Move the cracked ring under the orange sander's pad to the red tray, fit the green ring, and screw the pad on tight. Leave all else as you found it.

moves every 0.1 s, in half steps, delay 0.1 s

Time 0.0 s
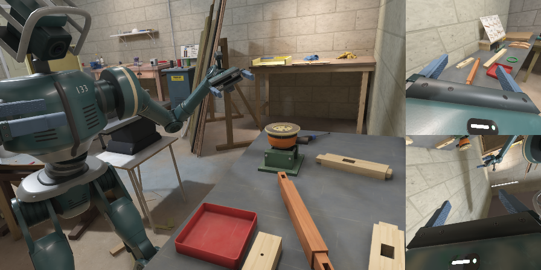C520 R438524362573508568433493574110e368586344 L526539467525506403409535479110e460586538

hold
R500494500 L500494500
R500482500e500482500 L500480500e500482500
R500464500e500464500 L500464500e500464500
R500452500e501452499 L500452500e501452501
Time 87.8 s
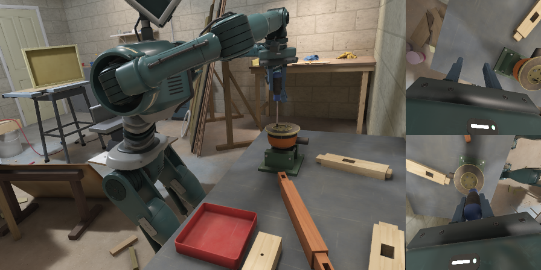C520 R562547475501600500400501499028e521501413 L582570524529595490468500405046e530520596

R500504500500382500500
R499504501500382500500
R499504501499382501500
R499504501499380501500
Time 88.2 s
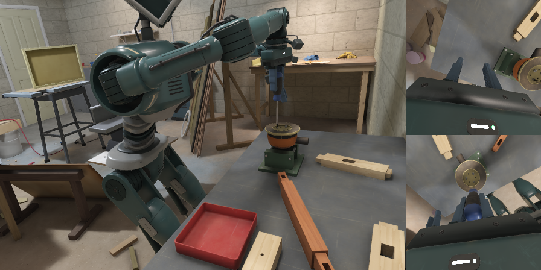C520 R562547475501600500442501419028e522504413 L582570524529595490468500405046e530520596

R499504501500388500500
R500504500500426500500
R500504500
hold
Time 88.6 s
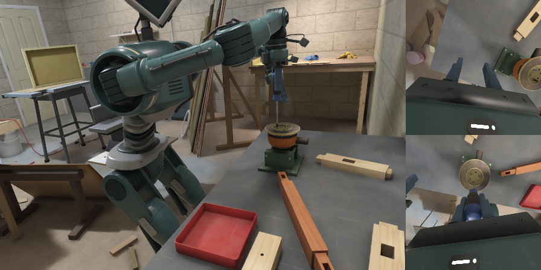C520 R562547475501600500499500400028e522506413 L582570524529595490468500405046e530520596

hold
R500496500
R500490500500506503500
R500488500501540501500
R501494501500580500500
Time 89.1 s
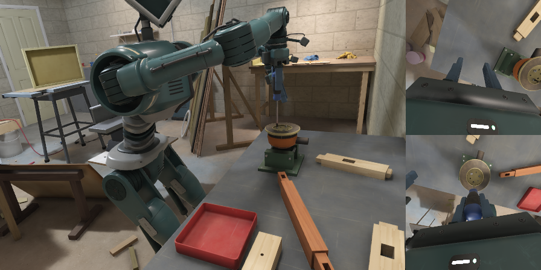C520 R562546475500600500497500400028e522505413 L582570524529595490468500405046e530520596

R501500499500600500500
R501500499500606500500
R500500497500606500500
R499498499500604500500
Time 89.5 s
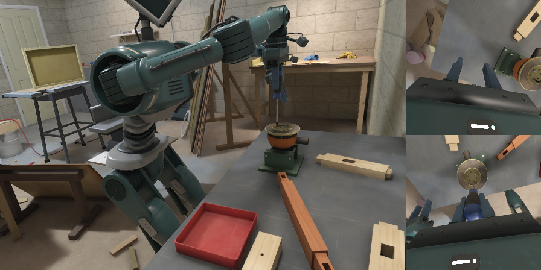C520 R562546475500600500432500426028e521503413 L582570524529595490468500405046e530520596

R500500500501606501500
R501500499501606501500e494484497
R501500499500606500500
R499498499500606500500
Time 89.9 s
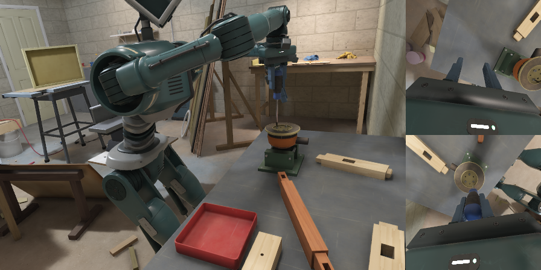C520 R562546475500600501401500483028e521501413 L582570524529595490468500405046e530520596

R497498500500604500500
R499500499500604500500
R500500500500606500500
R500500500500606500500
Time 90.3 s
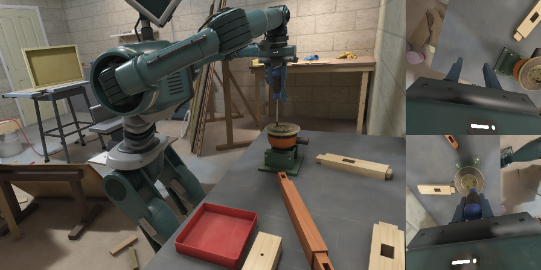C520 R562546474500600500422500563028e519498413 L582570524529595490468500405046e530520596

R499500501500606500500
R497504500501602501500
R497508500500582500500
R500510500500548500500
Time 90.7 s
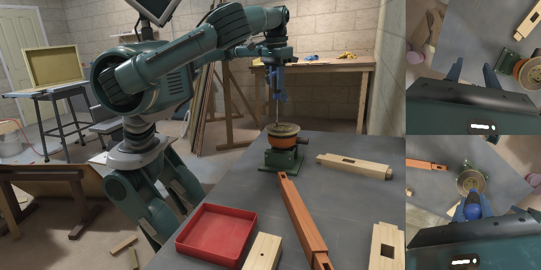C520 R562546475500600500476500597028e519496413 L582570524529595490468500405046e530520596

R500508500500480500500
R501504499499420501500
R501504499499388501500
R501504499500382500500
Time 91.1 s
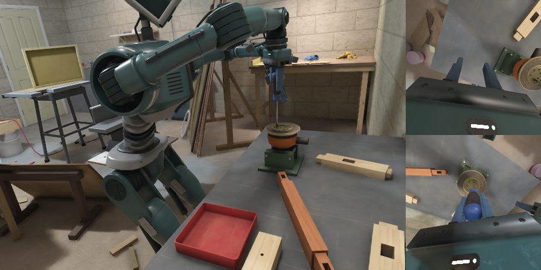C520 R562547475500600500461500592028e519498413 L582570524529595490468500405046e530520596

R500504500500382500500e504512499
R500504500500382500500
R501504501499380501500
R500504500500380500500
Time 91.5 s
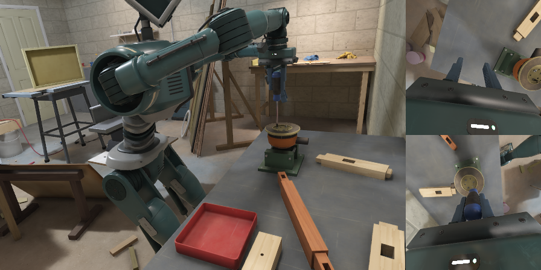C520 R562547475501600500410500543028e520499413 L582570524529595490468500405046e530520596

R500504500500380500500
R500504500500382500500
R501504501499382501500
R500504503500382500500
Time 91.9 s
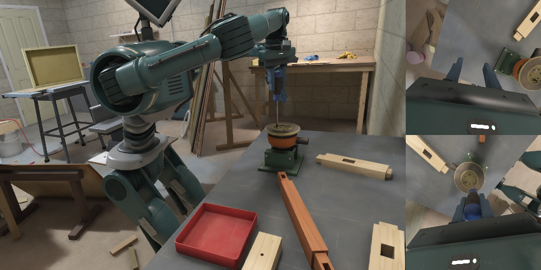C520 R562547475500600500412501453028e521503413 L582570524529595490468500405046e530520596

R499504501500380500500
R499504501500388500500
R499504501500426500500
hold
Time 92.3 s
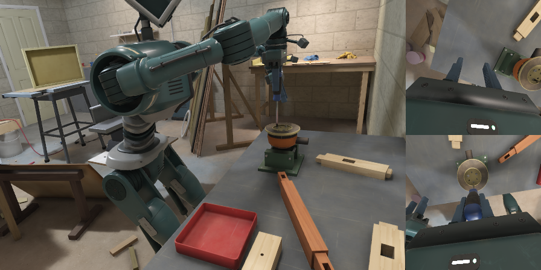C520 R562547475501600500471500404028e522505413 L582570524529595490468500405046e530520596

R500504500
hold
hold
R500500500
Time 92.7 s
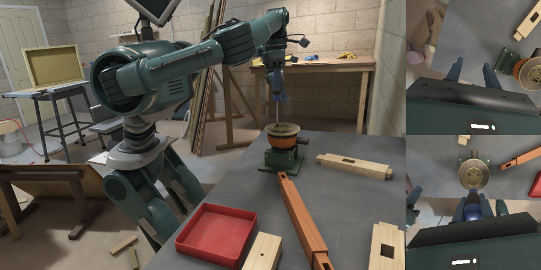C520 R562547475501600500476500403028e522505413 L582570524529595490468500405046e530520596

R501498501
R501490501
R501484499
R510482484
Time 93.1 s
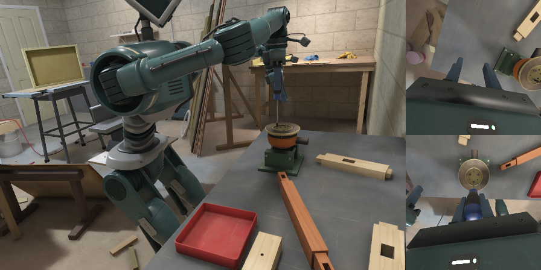C520 R562546475500600500477500403028e522505413 L582570524529595490468500405046e530520596

R518484470500506500500
R514490475500542500500
R507496487500582500500
R503498497500602500500
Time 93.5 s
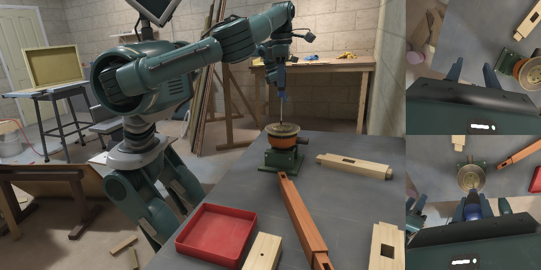C520 R565544471500600500458501409028e521504412 L582570524529595490468500405046e530520596

R503498497500606500500
R500500497501608501500
R500500497501608501500e494484497
R501500496500606500500
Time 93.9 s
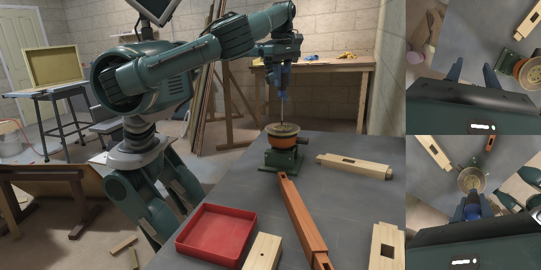C520 R565544470500600500404500473028e520501411 L582570524529595490468500405046e530520596

R500498497500606500500
R500498497500608500500
R500500497501608501500
R500500497500608500500
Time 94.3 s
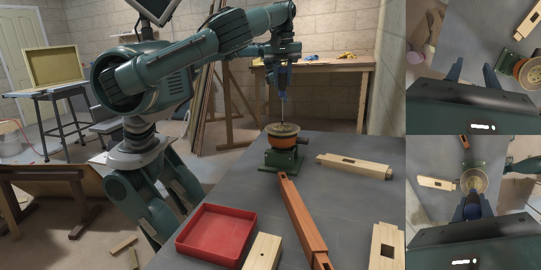C520 R565543469500600500412500547028e519498411 L582570524529595490468500405046e530520596

R500498497500606500500
R500498497500608500500
R501500499501608501500
R501500499501608501500
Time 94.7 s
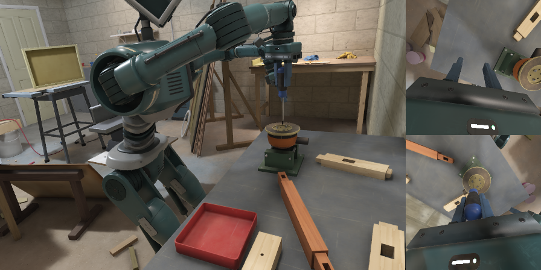C520 R565543469500600500461500592028e518496411 L582570524529595490468500405046e530520596

R500500500500606500500
R499500499499606501500e492476506
R501498499500606500500
R501498499500608500500
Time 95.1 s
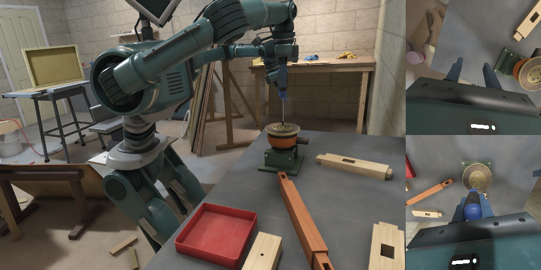C520 R565543469500600500535500594028e517493412 L582570524529595490468500405046e530520596

R501500499500608500500
R501500499500608500500
R501498499500606500500
R500498500501608501500
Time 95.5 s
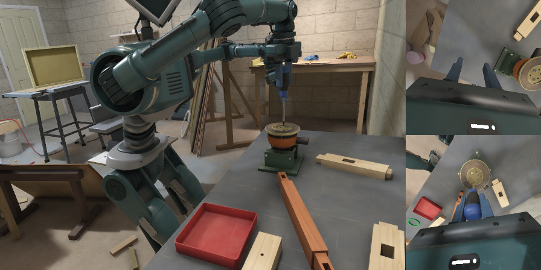C520 R566543468500600500594500533028e515488413 L582570524529595490468500405046e530520596

R501500499501600501500
R501500499500566500500
hold
hold
